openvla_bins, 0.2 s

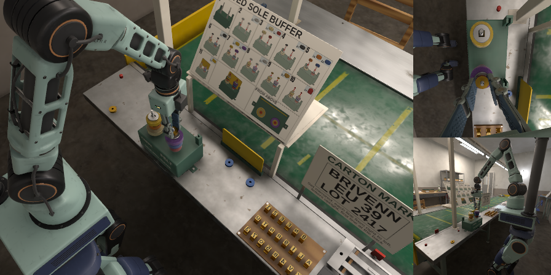R -103 -29 1063, 0 56 83, 51 -71 48, 27. Base. Camera 1060, 0 -57 -82

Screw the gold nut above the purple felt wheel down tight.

128 128 128 128 174 198 31 128 128 128
